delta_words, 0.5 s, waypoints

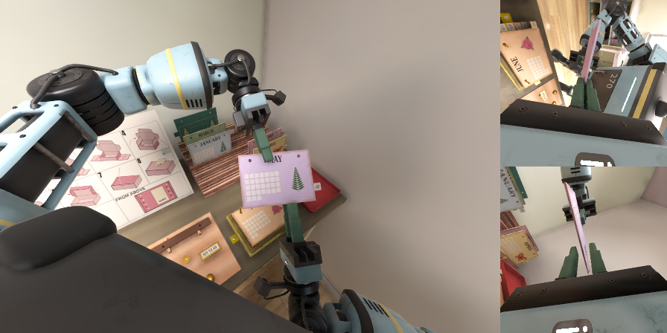R 86 322 178, -12 -58 80, 7 -81 -58, 22. L 38 255 268, 31 57 -76, 8 -81 -58, 3. Base. Head 22 47. Camera 516, 0 73 68, 100 0 0

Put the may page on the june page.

R up 4 away 6 tipaway 0 close 22 L near 1 tipaway 0 close 3 B500500500 E499500
